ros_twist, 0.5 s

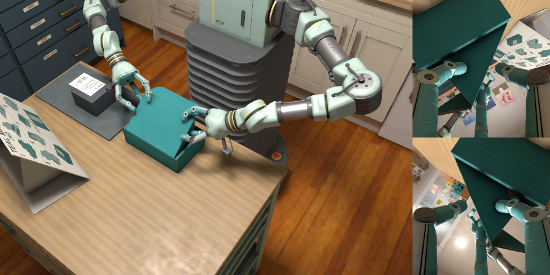R 486 -94 133, 29 82 -49, -96 28 -9, 51, tips 0 -33 147, 29 18 147, -29 17 147. L 486 101 131, 30 -81 -50, 95 29 9, 52, tips 0 33 147, 29 -17 147, -30 -17 146. Base. Camera 1082 609 1031, -51 -38 -77, -58 81 -1

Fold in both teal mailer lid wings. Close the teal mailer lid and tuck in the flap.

right_twist: {linear: {x: 0.028, y: -0.060, z: 0.035}, angular: {x: 0.00, y: 0.44, z: 0.00}}
right_gripper: {position: 0.049}
right_thumb: {thumb_x: 0.000, thumb_y: 0.000, thumb_z: 0.000}
right_index: {index_x: 0.000, index_y: 0.000, index_z: 0.000}
right_middle: {middle_x: 0.002, middle_y: -0.001, middle_z: -0.001}
left_twist: {linear: {x: 0.025, y: 0.059, z: 0.035}, angular: {x: 0.00, y: 0.43, z: 0.00}}
left_gripper: {position: 0.048}
left_thumb: {thumb_x: 0.000, thumb_y: 0.000, thumb_z: 0.000}
left_index: {index_x: -0.002, index_y: 0.000, index_z: 0.000}
left_middle: {middle_x: 0.002, middle_y: 0.000, middle_z: 0.001}
cmd_vel: {linear: {x: 0.000, y: 0.000}, angular: {z: 0.000}}
